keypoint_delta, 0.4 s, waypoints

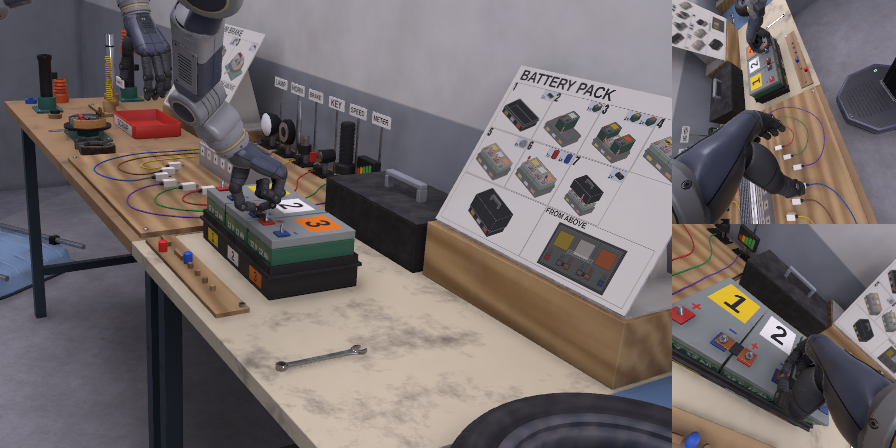R -107 430 1286, 0 100 1, 87 -1 48, 0, tips 17 35 106, 19 55 108, 6 45 62, -10 43 56, -22 42 51. L -394 283 1646, -19 97 18, -69 -26 67, 85, tips 15 3 124, 21 -97 125, 4 -97 125, -12 -98 122, -27 -94 107. Base. Camera 534, 2 32 95, 100 -6 0

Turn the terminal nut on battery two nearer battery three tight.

R497502500491499514503500482t501506497i501494496m500500500r500500500l501499501 L500500500498499503504501497t500500499i500500500m500500500r500500500l499497499 B500500500
